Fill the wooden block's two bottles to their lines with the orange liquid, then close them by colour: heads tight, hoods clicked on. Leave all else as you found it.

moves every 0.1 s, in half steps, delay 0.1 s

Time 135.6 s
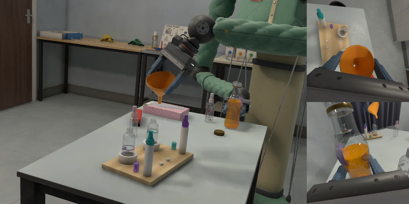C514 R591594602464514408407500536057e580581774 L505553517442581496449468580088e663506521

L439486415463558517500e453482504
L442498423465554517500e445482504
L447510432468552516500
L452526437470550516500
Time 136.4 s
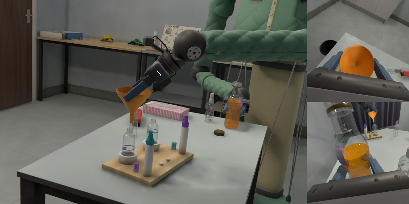C514 R591594602464514408407500536057e580581774 L488558493428569508511500599088e648506525

hold
hold
hold
hold
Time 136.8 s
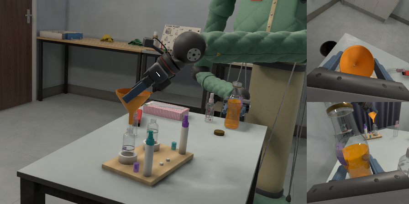C514 R592594602464514408407500536057e580581774 L488558493429570508511500599088e648506525

hold
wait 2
L502498502
L502500502
L502504502
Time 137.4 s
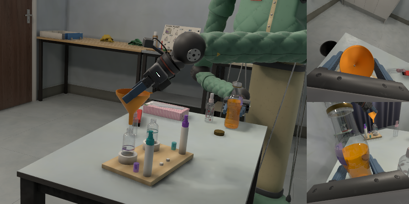C514 R591594602464514408407500536057e580581774 L488559493429570508511500599088e648506525

L501504504
L501506504
L501506504
L502508502
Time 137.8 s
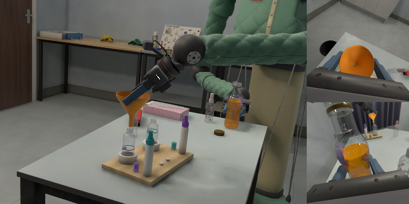C514 R591594602464514408407500536057e580581774 L488561493429570508511500599088e648507526

L502508502
L501506504
L501504504
hold
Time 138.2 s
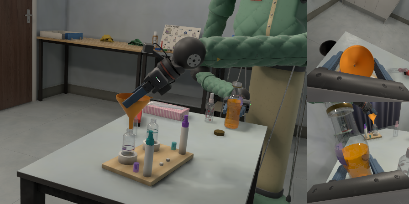C514 R592594602464514408407500536057e580581774 L488562493428569507511500599088e648508526

hold
L499504504
hold
hold
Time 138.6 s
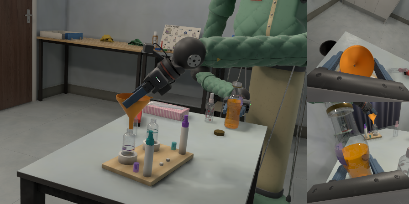C514 R591594602464514408407500536057e580581774 L488562493428569508511500599088e647508526

L501500504
L501498504
L501492504
L499486504
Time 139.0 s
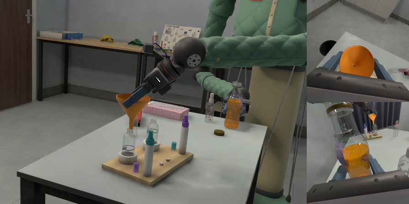C514 R591594602464514408407500536057e580581774 L488562493429570508511500599088e648508526

L499484504
L501486504e488494500
Le488496502
hold
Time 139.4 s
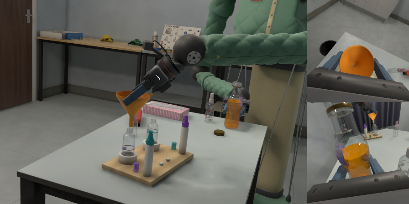C514 R591594602464514408407500536057e580581774 L488560493429570508511500599088e648506525

hold
hold
hold
hold
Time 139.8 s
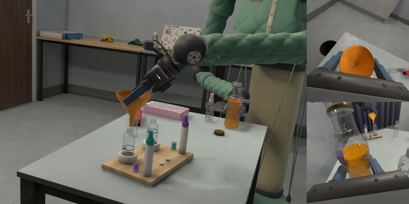C514 R591594602464514408407500536057e580580774 L488560493429570508511500599088e648506525

L499494504
hold
L501494504
hold
L502496502
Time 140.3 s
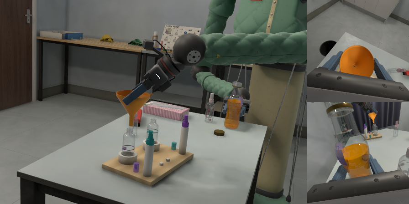C514 R591594602464514408407500536057e580580774 L488560493429570508511500599088e648506525

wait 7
L500496502
L500498502
L497500504
L499502504
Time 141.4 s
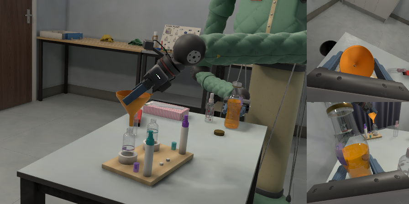C514 R591594602464514408407500536057e580580774 L488560493429570508511500599088e648506526

L499504504
L502506502
L500506502
L502504502
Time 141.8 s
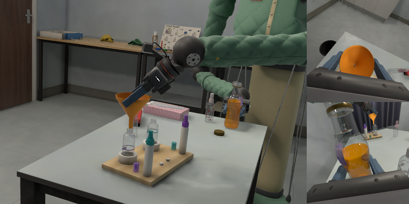C514 R591594602464514408407500536057e580580774 L488562493429570508511500599088e647507526

L501504504
hold
hold
hold
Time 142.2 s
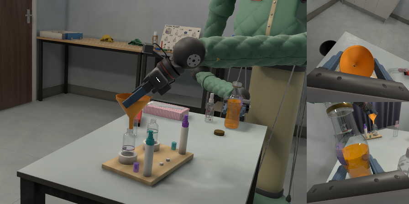C514 R592594602464514408407500536057e580580774 L488562493428569508511500599088e647508526

L499500504
L499498504
L499492504
L501486504
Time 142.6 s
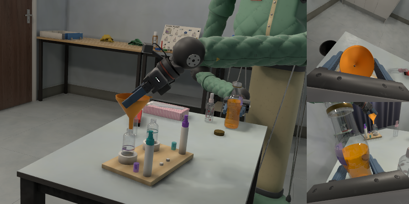C514 R591594602464514408407500536057e580581774 L488562493429570508511500599088e647507526

L501484504
L502484502
hold
hold
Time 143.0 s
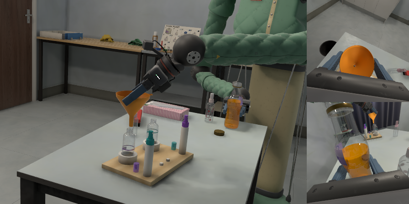C514 R591594602464514408407500536057e580581774 L488560493429570508511500599088e648507526

hold
hold
hold
hold
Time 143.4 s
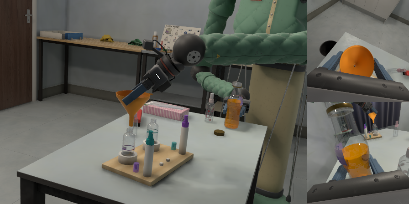C514 R591594602464514408407500536057e580581774 L488560493429570508511500599088e648507526

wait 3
L499498504
hold
L499500504
L499502504
L499504504
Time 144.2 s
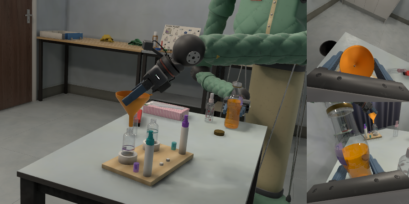C514 R591594602464514408407500536057e580580774 L488561493429570508511500599088e647507526

L502506502
L502506502
L501504504
L499504504
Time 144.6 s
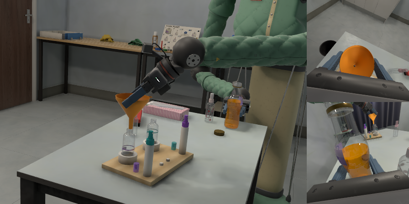C514 R591594602464514408407500536057e580580774 L488562493428569508511500599088e647508526

hold
hold
hold
L501502504
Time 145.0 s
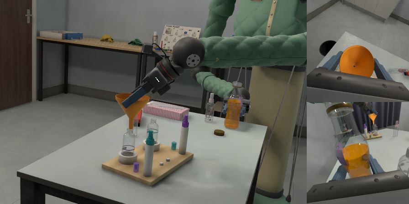C514 R592594602464514408407500536057e580580774 L487562493428569508511500599088e647508526

L501498504
L501492504
L499486504
L499484504
L501486504
